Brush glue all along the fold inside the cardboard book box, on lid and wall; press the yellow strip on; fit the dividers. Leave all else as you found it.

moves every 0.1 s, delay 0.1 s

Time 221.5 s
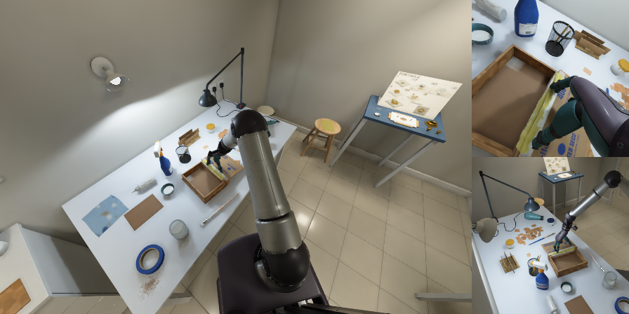C550 R468692393500596473427519566096t515487623i524605624m507605625r490540566l479539559e510571336

R501502497
R501496498m498504500
R501490498
R497491501
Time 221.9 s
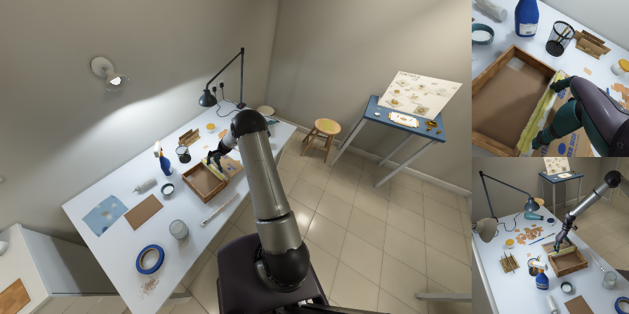C550 R469691392500596472427519565096t515487623i524605624m506608625r490540566l479539559e510571335

R494495504m500500501
R494504504m501498500
R497510502
R500509500
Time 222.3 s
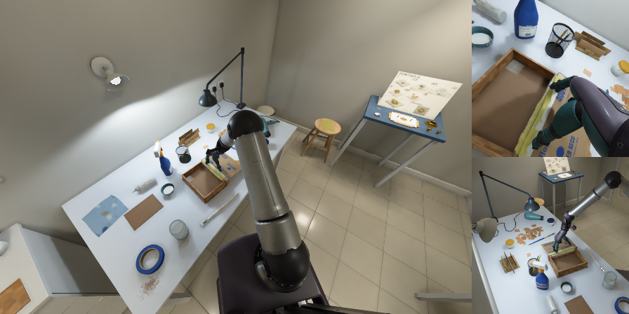C550 R467691393501596471427520565096t515487623i524605624m506607625r490540566l479539559e507572335

hold
hold
hold
hold
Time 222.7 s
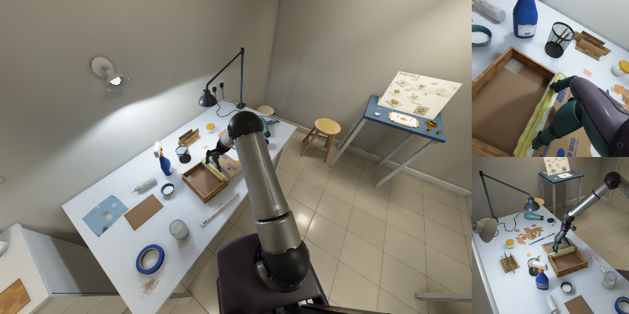C550 R466692394500596472427519565096t515487623i524605624m507605625r490540566l479539559e508573336

Rm499502501
hold
R501502498
R501496498
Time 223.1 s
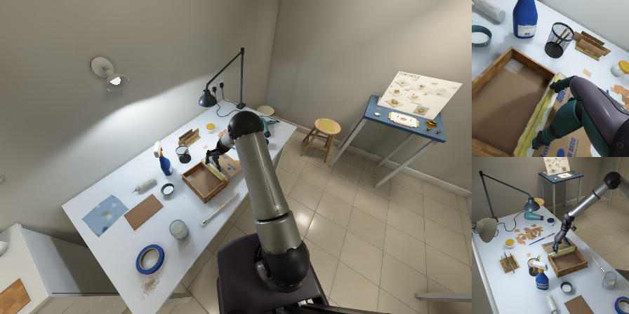C550 R466692394500596473427519566096t515487623i524605624m507605625r490540566l479539559e508573336

R501491498m499503501e500495497
R501490498
Rm501500500
Rm501499499
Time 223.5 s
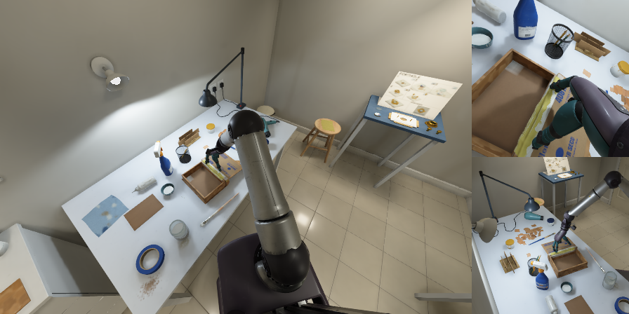C550 R467690393501596472427520565096t515487623i524605624m506608626r490540566l479539559e508571335

hold
Rm500499500
hold
R499499501
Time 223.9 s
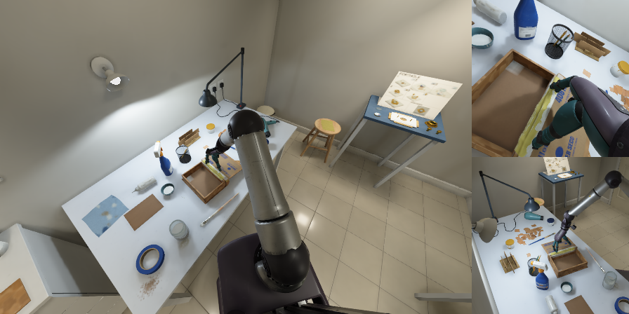C550 R467689393501596471427520565096t515487623i524605624m507606625r490540566l479539559e508571334

R495500504
R494504505
R496510504
R499511501
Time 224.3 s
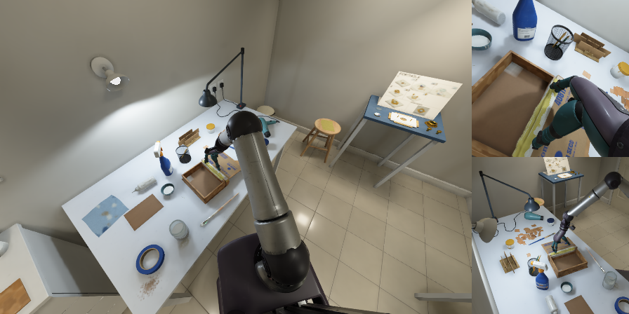C550 R465690395501596471427520565096t515487623i524605624m507606626r490540566l479539559e507572335

R501507500
hold
Rm499502500
Rm499503500
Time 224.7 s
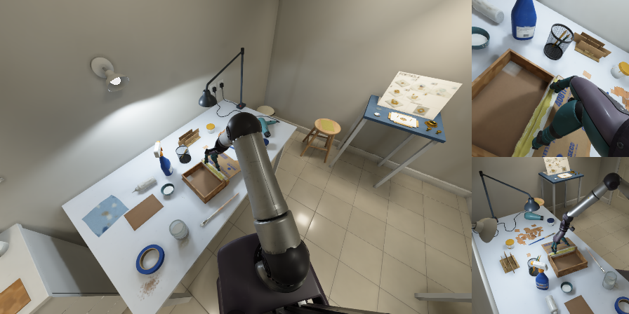C550 R464692396500596473427519565096t515487623i524605624m507604625r490540566l479539559e507574336

hold
Rm499504500
hold
R501500498m498504500
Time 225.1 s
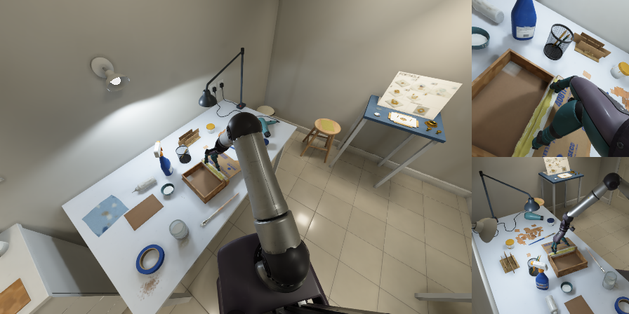C550 R464692396500596473427519565096t515487623i524605624m507604625r490540566l479539559e507574336

R501493498m498505500
R499490500
R496492504
R495500505m501499500
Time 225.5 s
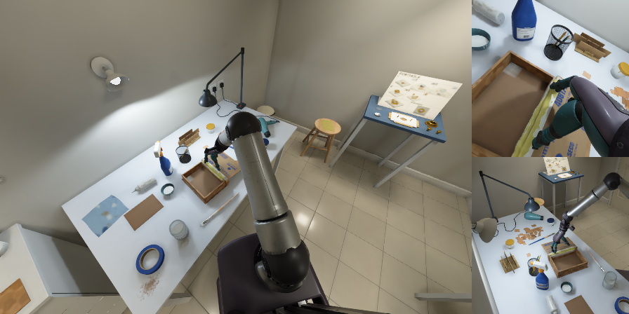C550 R464690395501596472427520565096t515487623i524605624m505609625r490540566l479539559e506573335

R497509503m501497500
R499511501
hold
hold
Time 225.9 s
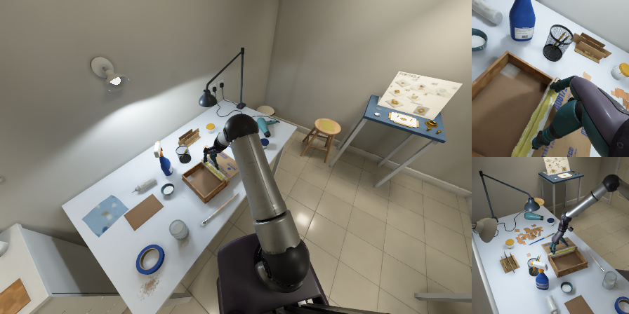C550 R463692397501596472427519565096t515487623i524605624m506606625r490540566l479539559e505575336

hold
hold
Rm500501501
hold
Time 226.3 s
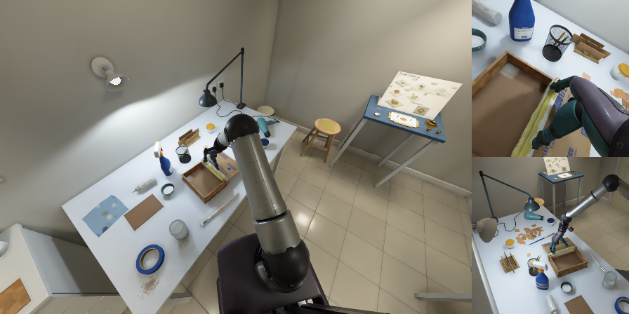C550 R463692397500596473427519566096t515487623i524605624m507605625r490540566l479539559e505575337

Rm499502501
R502500497
R501493497
R500491499
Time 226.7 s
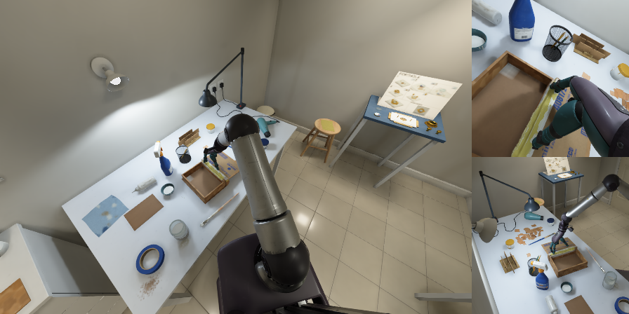C550 R463692397500596473427519566096t515487623i524605624m506606626r490540566l479539559e505575336

R496493504
R495500505m500499500
R497508504e499511506
R499510501
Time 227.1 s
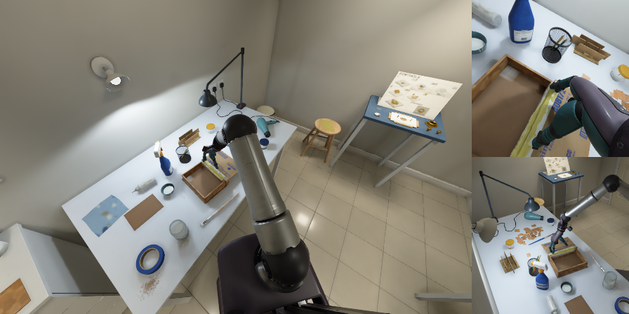C550 R461691398501596471427520565096t515487623i524605624m506607626r490540566l479539559e504576336

R501507500
hold
Rm500502500
hold
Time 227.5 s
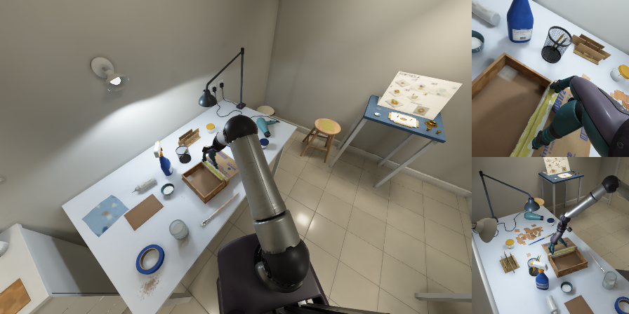C550 R461692399500596473427519565096t515487623i524605624m507605625r490540566l479539559e504577337

hold
hold
Rm499503500
R501500497m499504500
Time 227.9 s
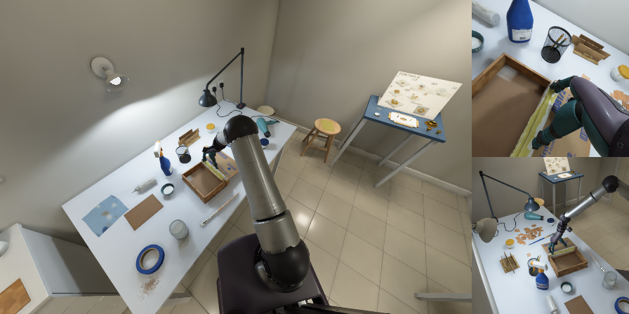C550 R461692399500596473427518566096t515487623i524605624m507605625r490540566l479539559e504577337

R501493497
R500490499m499504500
R497492503
R496499504m500499500
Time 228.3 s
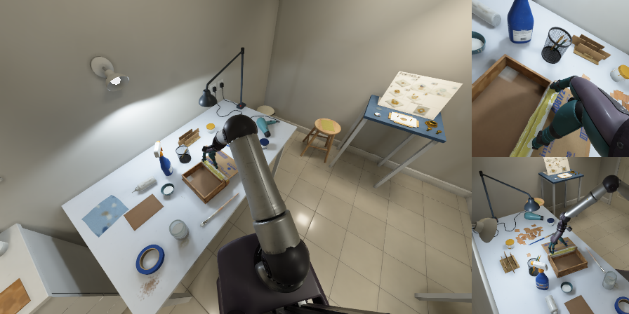C550 R461690399501596472427520565096t515487623i524605624m506608625r490540566l479539559e504576336

R498508503
R500511501m500498500
hold
hold
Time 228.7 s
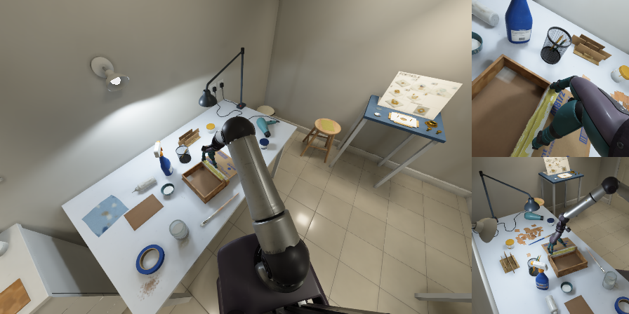C550 R460692400501596472427520565096t515487623i524605624m506606625r490540566l479539559e503578337

hold
Rm500501501
hold
hold
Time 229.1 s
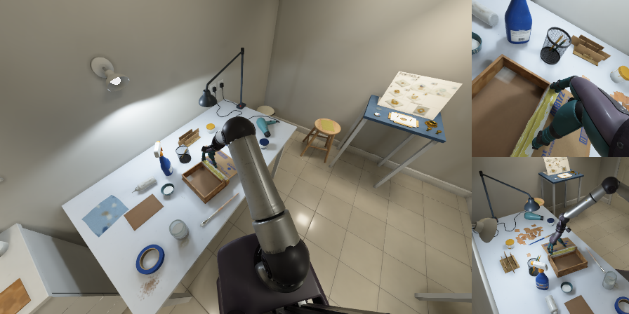C550 R460692401500596473427519565096t515487623i524605624m507605625r490540566l479539559e503578337

hold
R501500497
R501493497m499502501
R501490498
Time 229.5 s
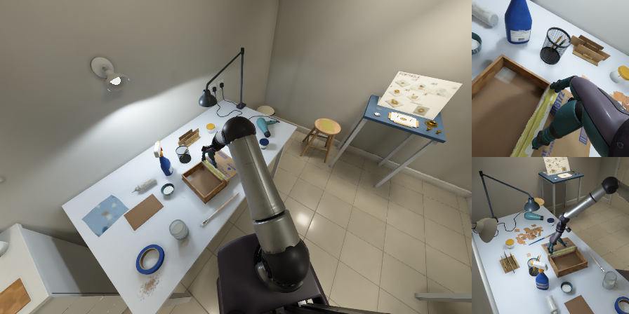C550 R460692400500596473427519566096t515487623i524605624m507606625r490540566l479539559e503578337

R501491499m499501500
Rm500499499
hold
R501498499
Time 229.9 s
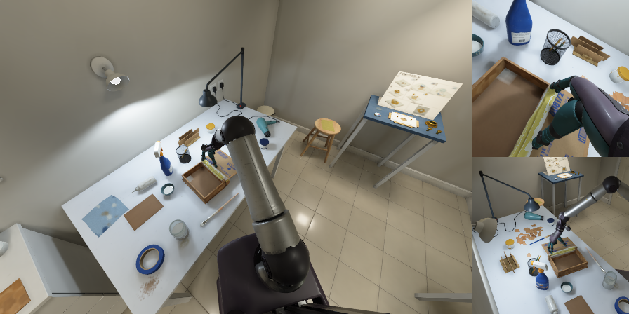C550 R460689400501596472427520565096t515487623i524605624m506606625r490540566l479539559e502577336

hold
R501496499t500506501i500494501m500494500
R502485499t500512501i500488501m500488500
R504472498500501500500t500513501i500489500m500488500e505482491
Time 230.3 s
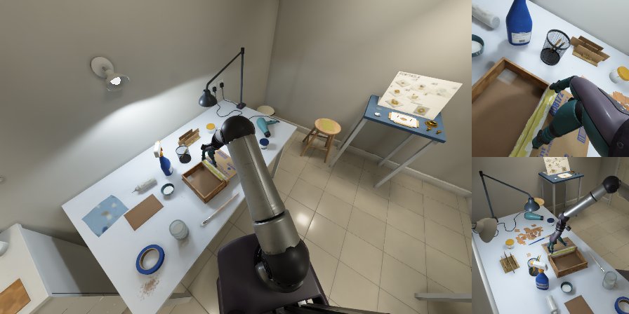C550 R460689400501596471427520565096t515490623i524601626m506603625r490540566l479539559e502576336

R513462494503505500500t500511501i500493499m500488500
R525459489505509499500i500492499m500488500
R535460484508513498500i500489500m500488500
R541463481509516498500t500502498i500489500m500488500
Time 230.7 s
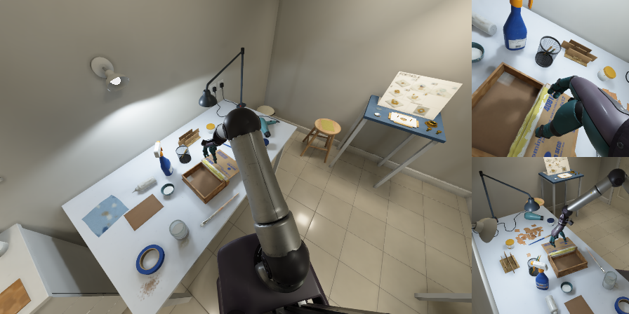C550 R465677398500597475432518571068t515504626i524588625m506587625r490540566l479539559e505567330

R544466479510517498500t500507499i500488500m500488500
R545467479510517498500t500510500i500488500m500488500
R545467479510517497500t500511500i500488500m500488500
R544468480510517497500t500511500i500487500m500488500e517468458
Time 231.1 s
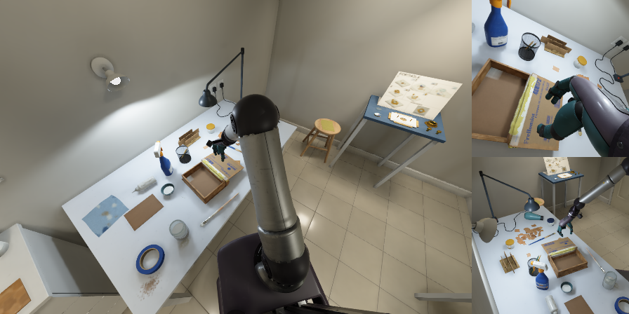C550 R479665392498599487448510585046t515511625i524573626m506571625r490540566l479539559e511551317

R542470481510516497500t500511500i500494500m500495500
R537474483509514498500t500511500i500494500m500495500
R526482488506510498500t500511500
Rt500502499
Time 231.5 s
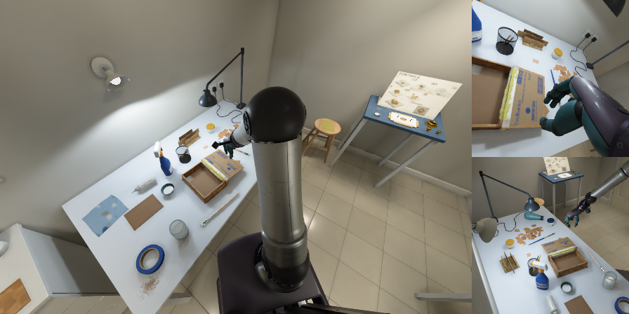C550 R493655387499600499465500593023t515525625i524563626m506562625r490540566l479539559e517541303

Rt501505499i500495499m500496499r500500498l500500499
Rt500501500i500499500m500499500r499500500l501500500
Rt501506499i500498499m500498499r500500499l500500499
Rt500503500i500502500m500502500r500500501l500500501
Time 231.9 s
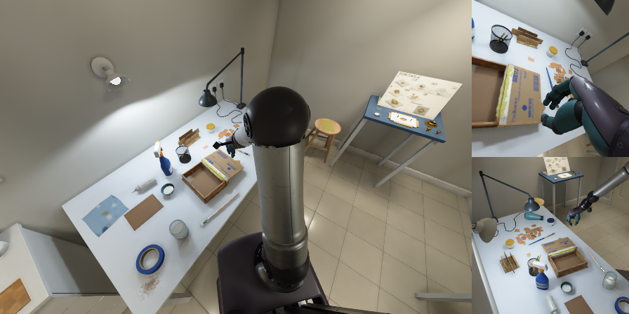C550 R495654386500600501467500594015t515530624i524559625m506559625r490540565l479539559e517539300

Ri500500499m501500500 B501499502
Rt500505499i499498499m500498499r500501498l501500499 B505494509
Rt500501501i500501501m500501501r500500501l501500500 B511488520
Rt500502500i500500501m500499500r500500501 B517483531
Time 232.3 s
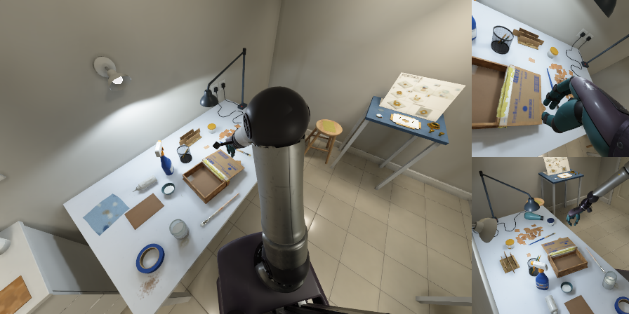C549 R495654386500600501467500594009t516534624i523559625m506559624r490540565l479539559e517539300

Rt499498501i501502501m500502501l500500501 B522478541
Ri500501500 B527473549
Rt500499500 B531468557
B535465564
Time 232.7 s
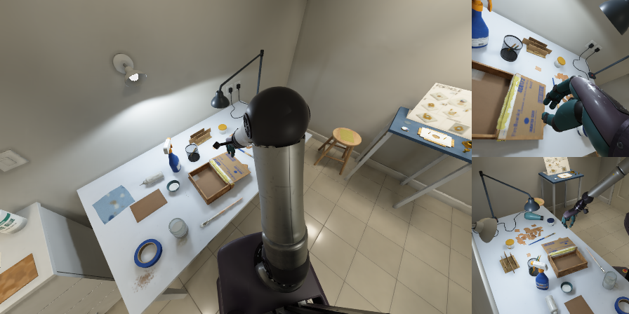C550 R495654386500600501467500594013t515533624i524561625m506560625r490540566l479539560e517539300

B539463570
B542461575
B543459578
B543458579
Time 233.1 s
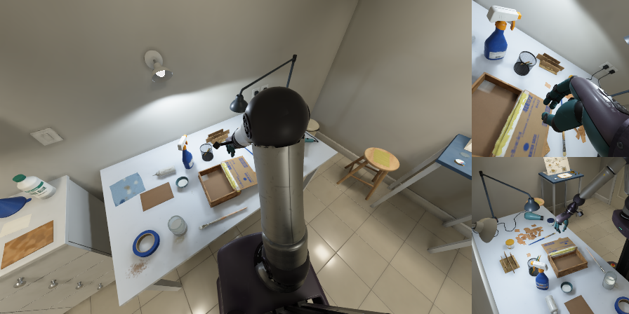C550 R495654386500600500467500594013t515533624i523561625m506560625r490540566l479539560e517539300

B544458578
B543459577
B541461574
B539463570
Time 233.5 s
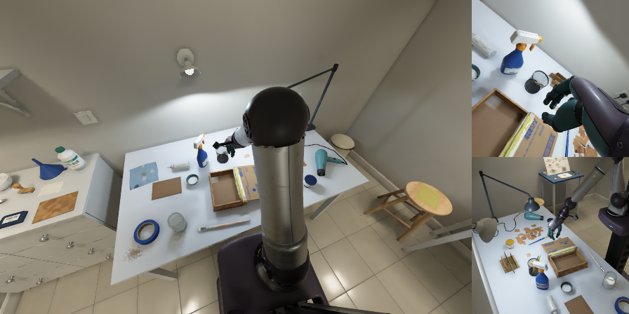C550 R495654386500600500467500594013t515533624i523561625m506560625r490540566l479539560e516539298

B535465564
B531469557
B527473549
B522478541
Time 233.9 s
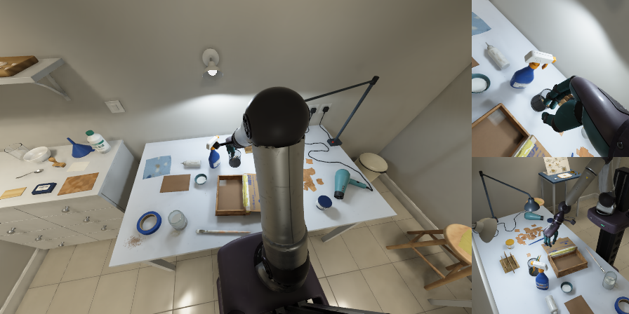C550 R495654386500600500467500594013t515533624i523561625m506560625r490540566l479539560e516539299

B516483531
B510489520
B505495509
hold
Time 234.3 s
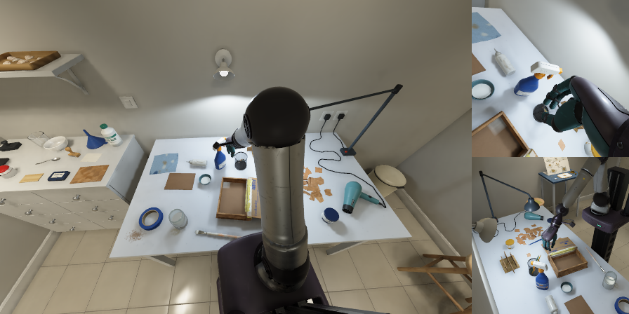C550 R495654385500600500467500594013t515533624i523561625m506560625r490540566l479539560e516539299

hold
hold
hold
hold
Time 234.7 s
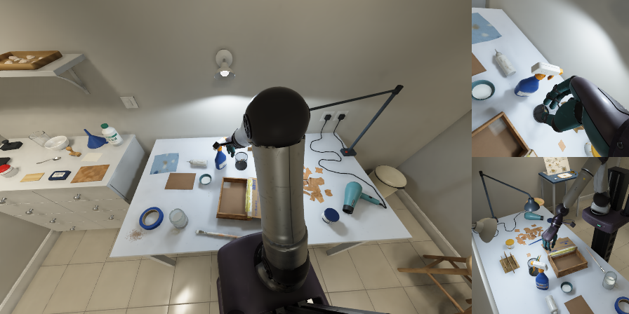C550 R495654386500600501467500594013t515533624i523561625m506560625r490540566l479539560e517539300

Re496501499
Re489501498
Re483502496
Re478503496
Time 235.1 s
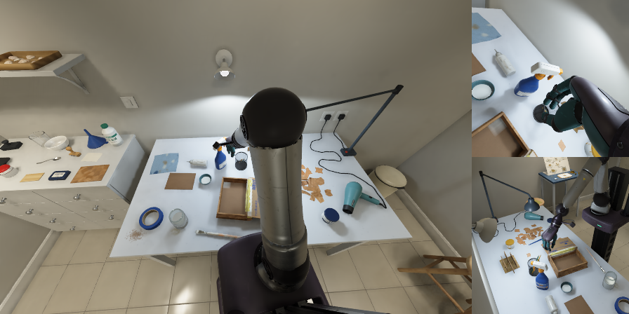C550 R495654386500600500467500594013t515533624i523561625m506560625r490540566l479539560e514539299

Re475505495
Re472506494
R501499499e469508493
Re466510493
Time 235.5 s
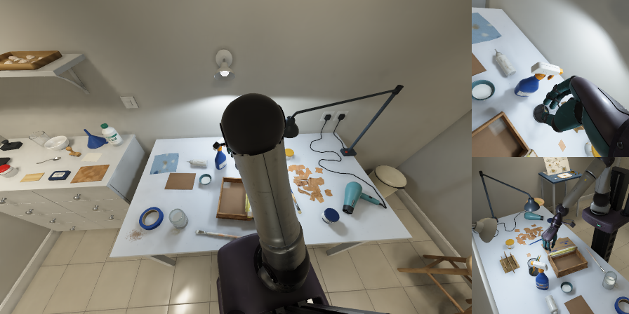C550 R495654386500600500467500594013t515533624i523561625m506560625r490540566l479539560e505541297

Re464513493
Re461516493
Re458520493
Re455524493
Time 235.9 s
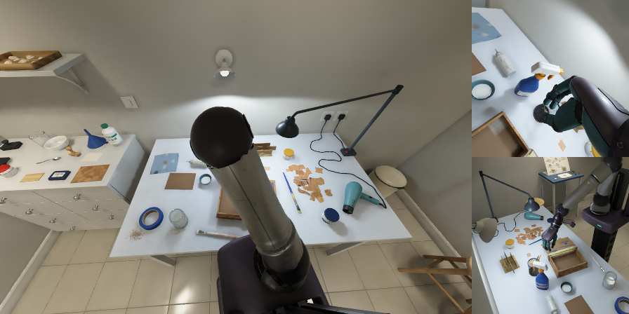C550 R495654386500600500467500594013t515533624i523561625m506560625r490540566l479539560e495544295

Re453529493
Re452534494
Re451540495
Re452546496
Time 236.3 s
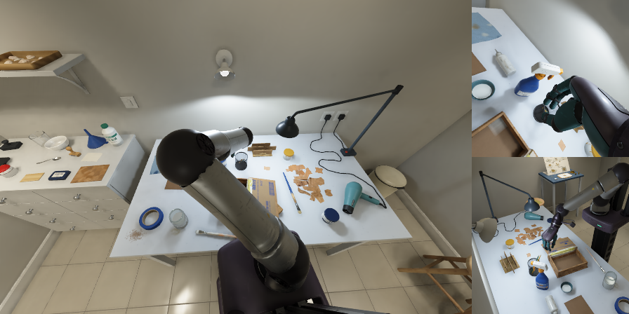C550 R495654386500600500467500594013t515533624i523561625m506560625r490540566l479539560e476557292

Re454552497
Re457557499
Re461561500
Re468561502
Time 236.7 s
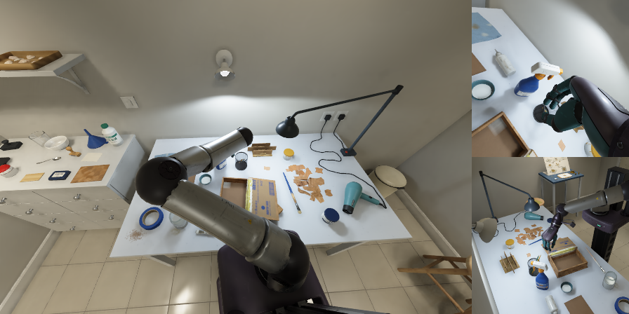C550 R495654386501600501467500594013t515533624i523561625m506560625r490540566l479539560e460576291

Re479544502
hold
hold
hold
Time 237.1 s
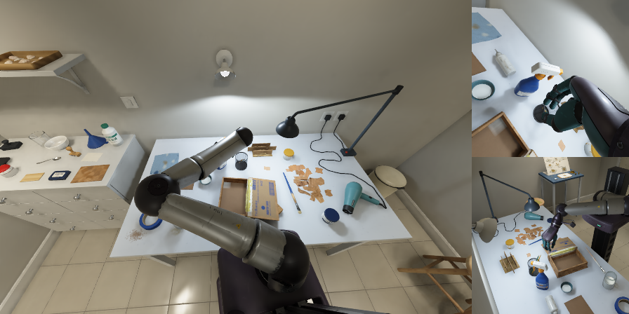C550 R495654386501600501467500594013t515533624i523561625m506560625r490540566l479539560e455587292

hold
R513501513500504500500
R526503528500508500500
R537505543500512500500e515512544
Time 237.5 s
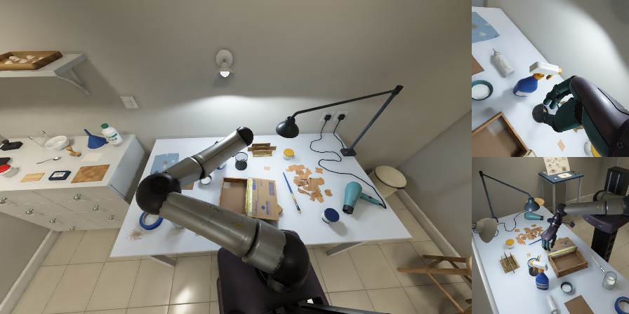C550 R497654388501600501469500595013t515533624i523561625m506560625r490540566l479539560e456587293

R541508550500513501500e519517550
R539510555500513501500
R535512558500511500500
R530514561500509500500
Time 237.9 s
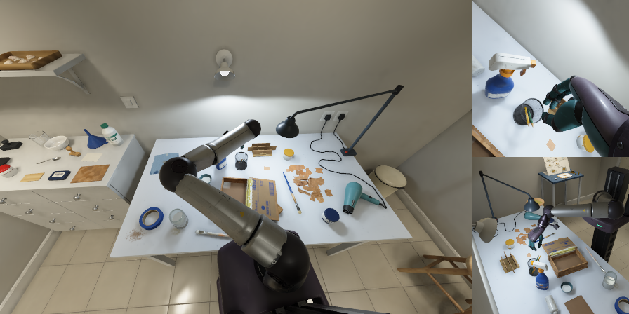C550 R510657405500600500484500599013t515533624i523561625m506560625r490540566l479539560e462592309

R525516561501507500500e532525547
R521516558501506500500e532525542
R518515552501505500500e531523536
R512509534e522516524
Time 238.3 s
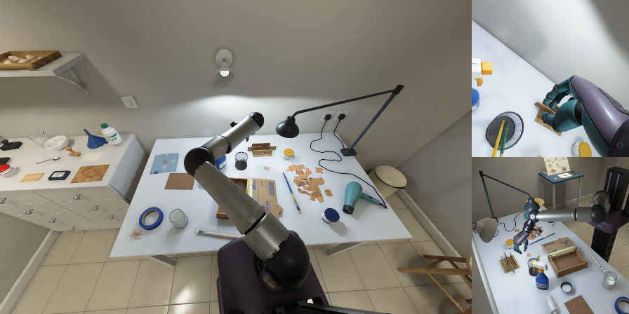C550 R519663428500600499493501600013t515533624i523561625m506560625r490540566l479539560e475601329

R506505517
hold
hold
hold
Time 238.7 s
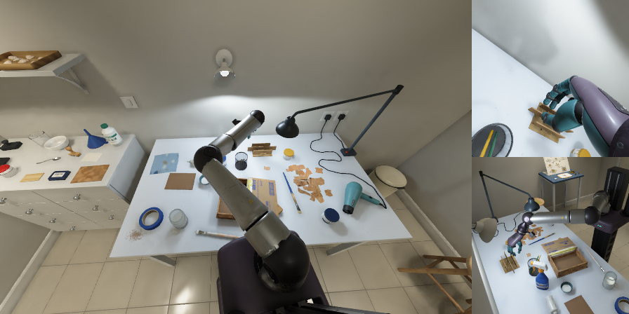C550 R520664433500600499494501600013t515533624i523561625m506560625r490540566l479539560e478603332

R501499499
hold
R506504502
R516514507
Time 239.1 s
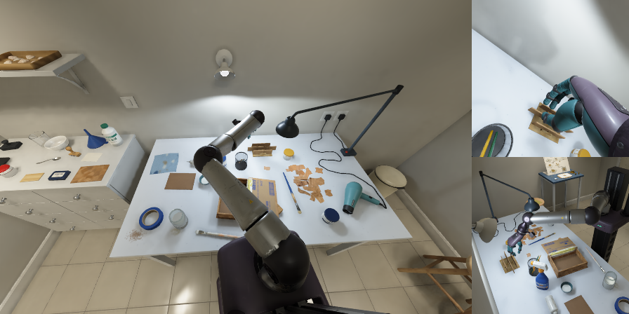C550 R520664433500600500494500600013t515533624i523561625m506560625r490540566l479539560e478603332

R527525512
R534533516
R538537518
R540539519
